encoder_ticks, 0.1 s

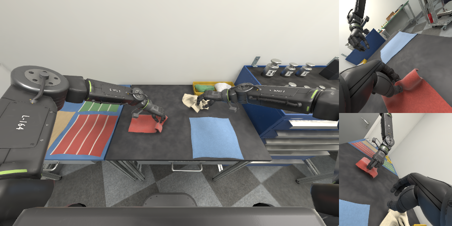R joints 101 54 -126 91 -9 27 90, 559 -176 931, 15 34 -93, 40 84 37, 20, tips 13 23 105, 20 56 106, 5 55 105, -8 34 55, -18 33 50. L joints 98 26 -134 84 -20 32 94, 512 55 847, 0 -6 -100, 5 100 -6, 5, tips 12 -28 105, 19 -45 106, 6 -46 105, -8 -34 49, -18 -33 44. Torso joints 711. Base. Head 0 50. Camera 131 -1 1377, 64 0 -77, 0 -100 0
3193,2660,614,3088,1947,2356,3074,20,13,23,105,20,56,106,5,55,105,-8,34,55,-18,33,50,3168,2341,529,3005,1821,2409,3115,5,12,-28,105,19,-45,106,6,-46,105,-8,-34,49,-18,-33,44,711,0,0,2048,2047,2618

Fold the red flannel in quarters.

3193,2659,615,3088,1947,2356,3074,20,13,23,105,20,56,106,6,56,105,-8,34,55,-17,33,50,3168,2344,533,3000,1824,2423,3111,0,15,-45,99,18,-36,102,5,-39,102,-8,-35,47,-18,-34,44,711,0,0,2048,2049,2618
